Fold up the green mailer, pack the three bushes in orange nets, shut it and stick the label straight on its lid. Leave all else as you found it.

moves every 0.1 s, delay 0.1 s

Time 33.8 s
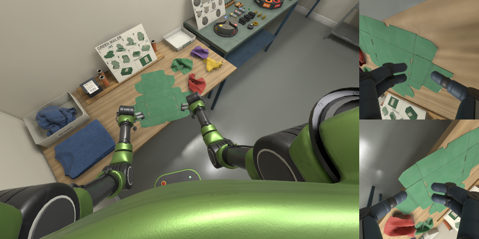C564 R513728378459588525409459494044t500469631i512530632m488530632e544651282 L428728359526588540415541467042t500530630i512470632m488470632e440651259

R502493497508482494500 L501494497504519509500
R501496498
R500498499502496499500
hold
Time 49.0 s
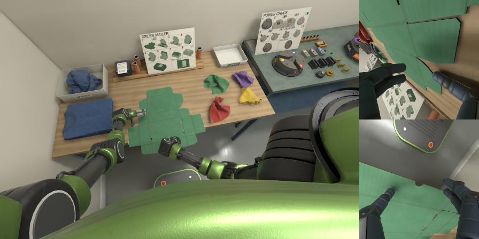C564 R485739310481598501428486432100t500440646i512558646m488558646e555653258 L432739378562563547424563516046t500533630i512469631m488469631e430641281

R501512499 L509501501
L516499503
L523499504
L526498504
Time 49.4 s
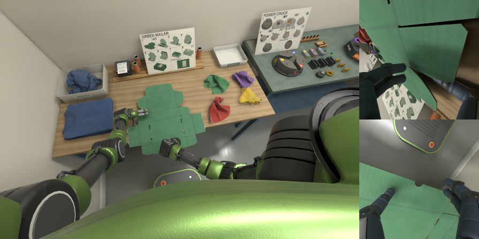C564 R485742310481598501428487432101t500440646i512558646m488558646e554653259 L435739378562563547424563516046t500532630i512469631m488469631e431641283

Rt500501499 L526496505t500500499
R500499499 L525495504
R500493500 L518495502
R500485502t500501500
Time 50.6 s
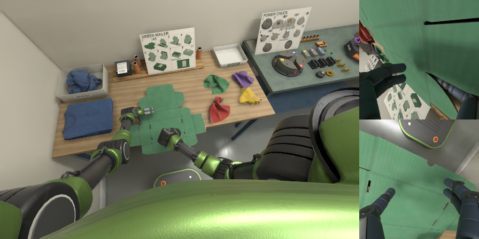C564 R485735325483599503425490434100t500441646i512558646m488558646e549653261 L445738380562563547424563516046t500532630i512469631m488469631e435642282

R503501549503504497500
R503501549503504497500
R503501549503504496500
R502502547503503496500
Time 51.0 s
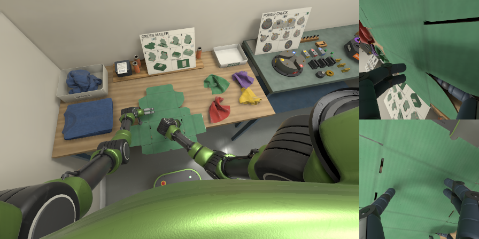C564 R486736342487599507422494437100t500441646i512558646m488558646e541652269 L445738380562563547424563516045t500531629i512469631m488469631e435642282

R501508534
R501515518502501499500 Lt500501500
R501520506
R501521500
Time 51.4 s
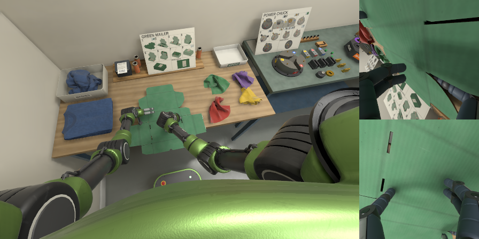C565 R487739352490599509421497439100t500441646i512558646m488558646e534650278 L445738380562563547424563516046t500532629i512469631m488469631e436642281

R501516499
Rt500499500
Lt500497499
hold
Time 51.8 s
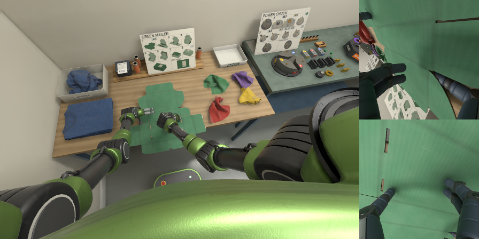C564 R486741354490599510421499439100t500441645i512558645m488558646e531649281 L445738381562563547424563516048t500535630i512469631m488469631e435641284

Ri500499502 Lt500496499
Lt500496499
L505500500t500496499
L512501501
Ri500499502 L519502502500501500500t500496499
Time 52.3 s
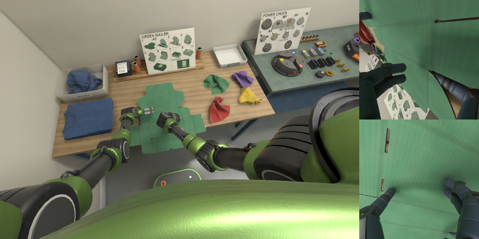C564 R486741354491599510421498439100t500441645i512559646m488558646e531649281 L445738381562563547424563516047t500534630i512469631m488469631e435641284

L524503502t500495498
Ri500499502 L522499502
Ri500499502 L516493501
L509485497504500502500
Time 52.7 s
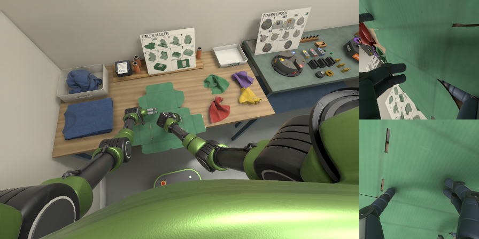C564 R486741354490599509421498439100t500441645i512558646m488558646e532649282 L451739381563563546424563517046t500533629i512469631m488469631e437641285

Rt500499501 L506479492511500503500
L505475487518500504500
L506474482522500505500t500496500
L506475479523500505500
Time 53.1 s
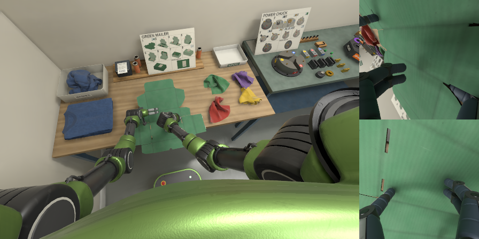C564 R486741354490599509421498439100t500441645i512558647m488558646e532649281 L453734379562560551423560523046t500532629i512469631m488469631e439647273

Ri500499502 L507476476524499505500
L506480474524499505500t500497500
L506483472524499505500t500498500
L506486473522500505500
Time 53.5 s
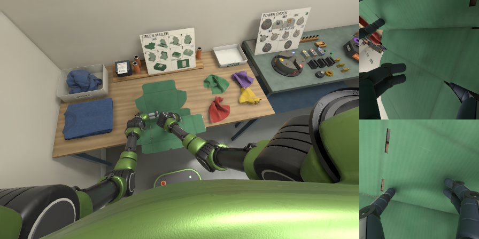C564 R486741354490599509421498439100t500441646i512558647m488558646e531649282 L454727373558548565420548536045t500531629i512469631m488469631e442652253

L507489475517500504500
Ri500499501 L506491478513500503500t500499499
L506492480509501502500
L506493479
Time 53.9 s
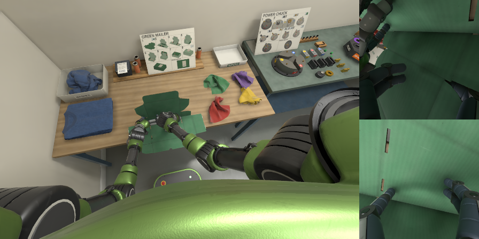C564 R486741354490599509421498439100t500441646i512558647m488558646e532649282 L456724364556536575418537544045t500532630i512469631m488469631e443653241

L506495480
L504496485
L501496497
L498498511497499503500t500496498
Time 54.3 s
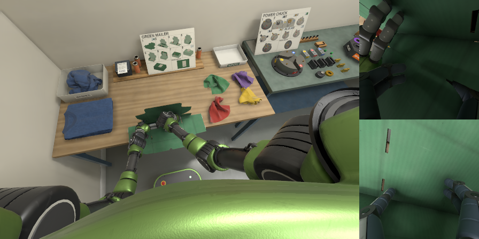C564 R486741354490599508421497439100t500441646i512559646m488558646e532649281 L458723358558532575419535547047t500534630i512469631m488469631e443653235

Rt500498500i500498501 L496499524495499502500t500495498
L494500530492499502500
L494502530488500500500
L495504528485500499500
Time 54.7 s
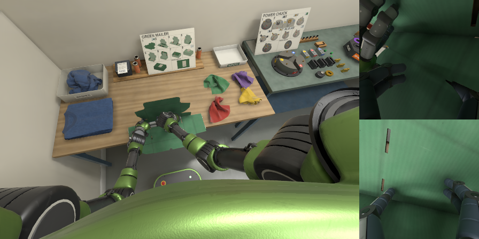C564 R486741354490599509421498439100t500441646i512558646m488558646e532649282 L457723363557534575419537545046t500532629i512469631m488469631e443654240

Rt500499500 L496505526482501499500
L495507524481501498500t500498500
L493510521482501498500t500499500
L490511518483500498500
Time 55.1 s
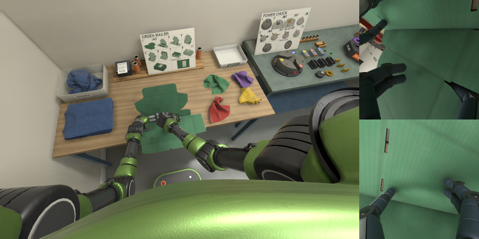C564 R486741355490599510421498439100t500440645i512558646m488558646e531649282 L455725371558545568420546538044t500530628i512469631m488469631e442653251

L488513516484500498500t500500501
L485513513485500498500t500501501
L480512508487500498500
Ri500498502 L474510504489500499500t500502500
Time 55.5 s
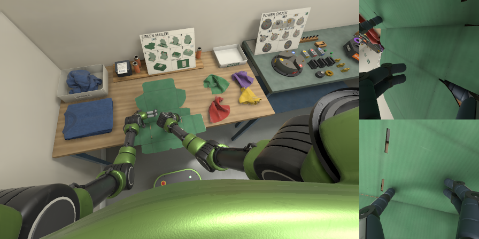C564 R486741354490599510421498439100t500441645i512558646m488558646e531649282 L451730377560554559422555529044t500530629i512469631m488469631e440650263

L470510502490500499500
L466508500492500499500
L458506496
L453505488497502499500
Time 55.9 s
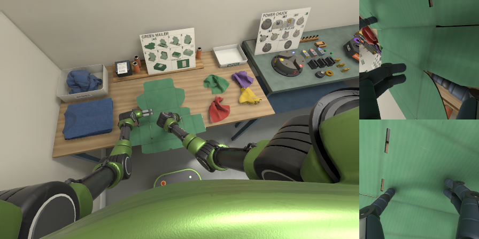C564 R486741354490599510421498439100t500441645i512558647m488558646e531649282 L442733377561559552423559523046t500532629i512469631m488469631e436648270

L457509477498506496500
L467513470499509494500
L480514470499509494500
L489511476499507495500
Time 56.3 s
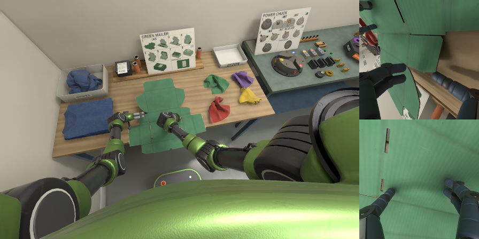C564 R486741354490599509421498439100t500441645i512558647m488558646e531649282 L428735371566558547426563525046t500532629i512469631m488469631e430646272

L496506486
L498503494
L500502498500501500500
hold
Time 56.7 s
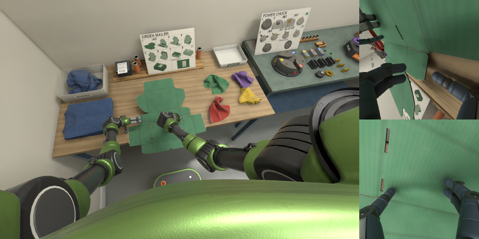C564 R486741355490599509421498439100t500441645i512558647m488558646e531649282 L426738365571556543431566529046t500532629i512469631m488469631e428646272

hold
Rt500499501
hold
Ri500499501
L500500502
L500501503
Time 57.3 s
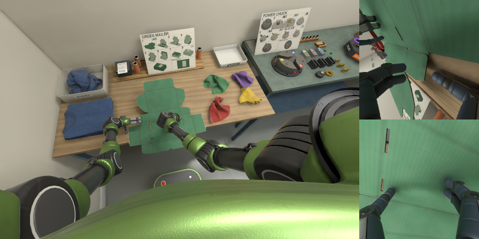C564 R486741355490599510421498439100t500441646i512558647m488558646e531649282 L426738365571556543431566529046t500532629i512469631m488469631e427646272

L500502503
hold
hold
Rt500499500
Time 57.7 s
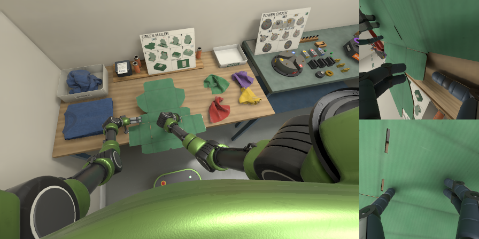C564 R486741354490599510421498439100t500441646i512558647m488558646e531649282 L425738365571556543431566529046t500532629i512469631m488469631e427646273

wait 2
L511501503
L522502506
L531502508
L532499507
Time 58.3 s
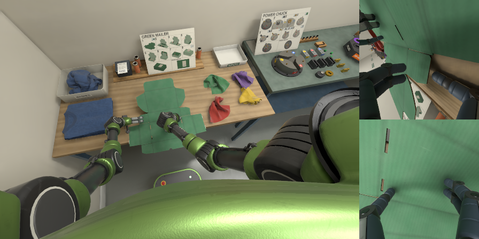C564 R486741354490599510421498439100t500441646i512558647m488558646e532649282 L429739366571556543431566529046t500532629i512469631m488469631e428646273

L525490499
L517480490
L515473484
L519470483
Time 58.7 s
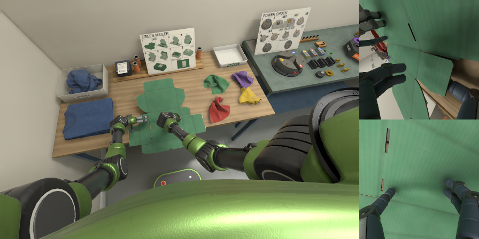C564 R486741354490599510421498439100t500441646i512558646m488558646e531649282 L437735365571556543431566529046t500532629i512469631m488469631e433648268

L527472487
L533477492t500499500
L538485499
L540494505t500498500
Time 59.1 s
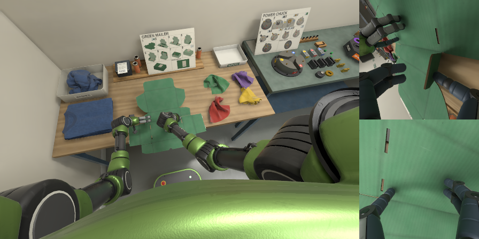C564 R486741355490599510421498439100t500441646i512558646m488558646e531649282 L445726361571556543430566529047t500533630i512469631m488469631e438652256

L539504512
L536513516
L528519519
L520520518500501500500
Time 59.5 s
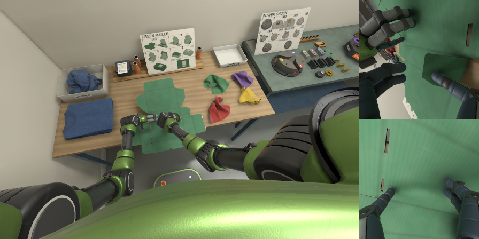C564 R486741355490599510421498439100t500441646i512558646m488558646e531649282 L458728364571556543431566529045t500532630i512469631m488469631e440652256

L511515513
Rt500500499 L504507506
L492492493
L479480482
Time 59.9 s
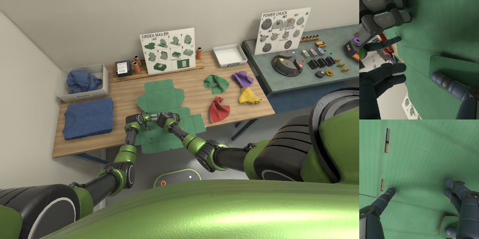C564 R486741354490599510421498439100t500441645i512558646m488558646e531649282 L461732368571556542431566530045t500531629i512469631m488469631e440650263

Rt500499501 L463479477t500501500
Ri500498502 L451483479
L444489483
L443491486
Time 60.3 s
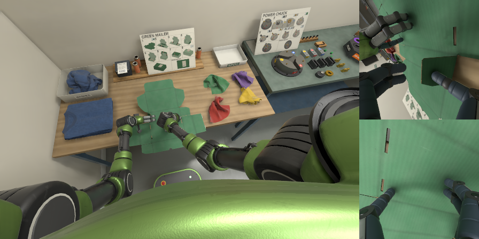C564 R486741355490599510421498439100t500441645i512558646m488558646e531649282 L449725361571556542431566530046t500532629i512469631m488469631e439652255

L453492481
L466490474
L475490468
Rt500499501 L482490466499499499500
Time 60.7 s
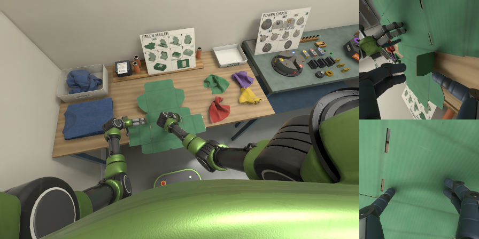C564 R486741354490599509421498439100t500441645i512558647m488558646e532649282 L434722354571556542431566530046t500532629i512469631m488469631e438653251

L495499461493494494500
L510509456486489489500
L520516452481485487500
L524518451479483486500
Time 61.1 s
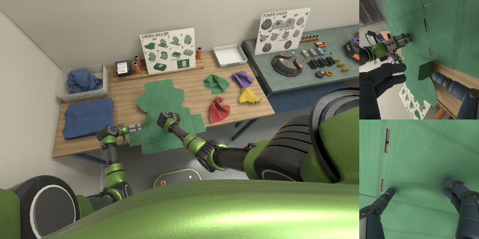C564 R486741355490599510421498439100t500441646i512558647m488558646e531649282 L433722341572554543434573519046t500532629i512469631m488469631e441653242

L523518450478482487500
L523518450477481487500
Ri500499501 L521517449476481489500
L520516449476481490500
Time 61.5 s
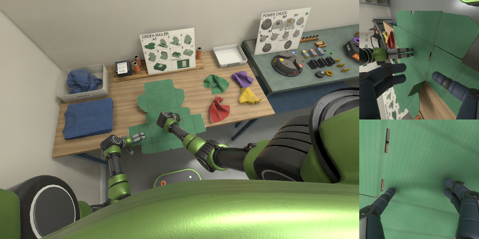C564 R486741355490599510421498439100t500441646i512558647m488558646e531649282 L440728324571554545445583487046t500532629i512469631m488469631e446653231

L519516448476480491500
L519517451477481493500
L521525467483486495500
L524534487
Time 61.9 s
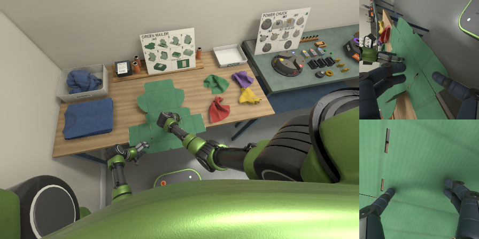C564 R486741355490599510421498439100t500441646i512558647m488558646e531649282 L447733308567559545460580455046t500532629i512469631m488469631e451652221

L528537504
L531532515
Rt500500499 L535520522
Rt500500499 L537509527
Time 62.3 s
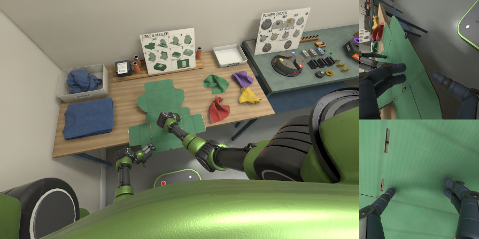C564 R486741355490599510421498439100t500441646i512558647m488558646e531649282 L456744308566561545463578449046t500532629i512469631m488469631e448652222

Rt500501500 L529502521
Rt500500501i500499501
hold
hold
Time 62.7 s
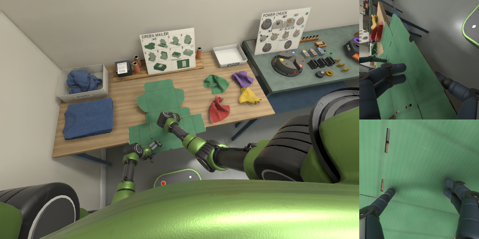C564 R486741355490599509421498439100t500441645i512558647m488558646e531649282 L464745313566561544463577449046t500532629i512469631m488469631e444653225

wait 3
L500500502
Rt500500501
L499501502
hold
hold
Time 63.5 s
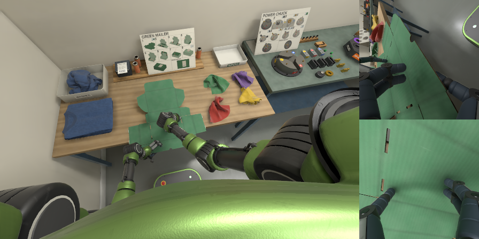C564 R486741355490599510421498439100t500441646i512558646m488558646e531649282 L464745314566561545463578449046t500532629i512469631m488469631e444653226

hold
L501492501
L502483501
L502476502
L501472504
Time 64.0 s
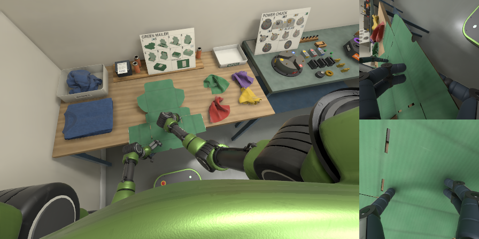C564 R486741355490599510421498439100t500441646i512558646m488558646e531649282 L464743314566561545463578449046t500532629i512469631m488469631e444653225

L500471508
L499471513
L497473518t500496499
L496476522t500494498
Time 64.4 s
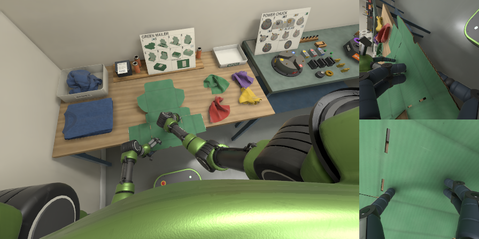C564 R486741355490599510421498439100t500441646i512558646m488558646e531649282 L464734316566561545463578449050t500536631i512469631m488469631e445652222

L495480526t500493498
L494484529t500492497
L494490532t500491497
L494495533t500491497
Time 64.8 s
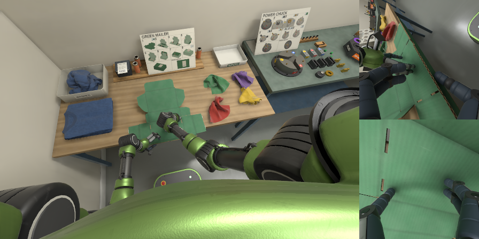C564 R486741355490599510421498439100t500441646i512558646m488558646e531649282 L463728321566561544463578449050t500537631i512469631m488469631e444653226

L494500532t500492498
Rt500500499 L494503530t500493498
Rt500500499 L495504522
L498503512
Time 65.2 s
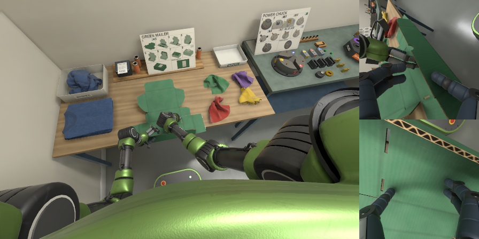C564 R486741355490599510420498440100t500441646i512558646m488558646e531649282 L461727332566561544463578449044t500530628i512469631m488469631e443653235

Rt500500501 L501500495t500499500
L504497480t500500501
L507499469t500501501
Ri500498502 L508505463t500503502
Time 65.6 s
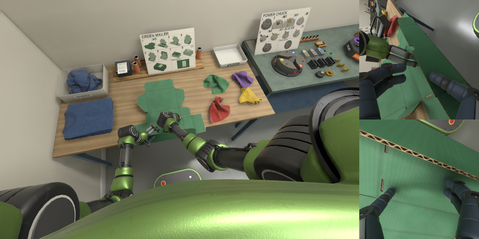C564 R486741355490599510420498440100t500441645i512558646m488558646e531649282 L461726332566561545463578449041t500527628i512469631m488469631e443653235

L508513463t500504502
Rt500500501 L506518466500502500500t500504501
L495518473501511501500t500503501
L482515481503521502500t500502500
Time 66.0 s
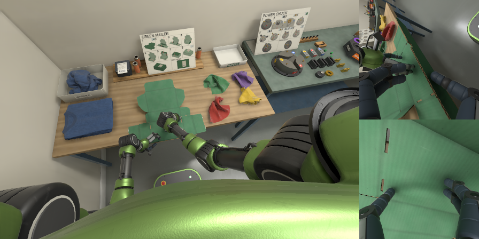C564 R486741355490599510420498440100t500441645i512558647m488558646e531649282 L463729320566561544463578449044t500530630i512469631m488469631e444652224

L472511487504528502500
L469510490504532502500
L468509490504533502500
L469508491504532503500
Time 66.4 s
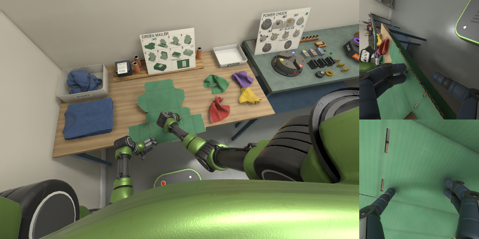C564 R486741355490599510420498440100t500441646i512558647m488558646e531649282 L457733314575560528450579464046t500532630i512469631m488469631e445653228

L477506494503524502500
Ri500499501
hold
hold
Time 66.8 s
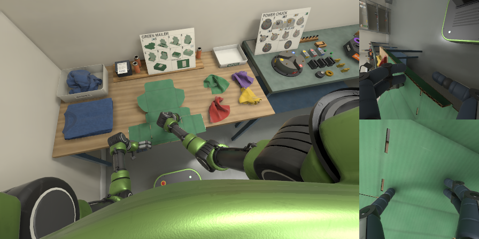C564 R486741355490599510420498440100t500441646i512558647m488558646e531649282 L449735311579561508441579483046t500532630i512469631m488469631e444653235

hold
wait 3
Ri500499500 L501500500
hold
hold
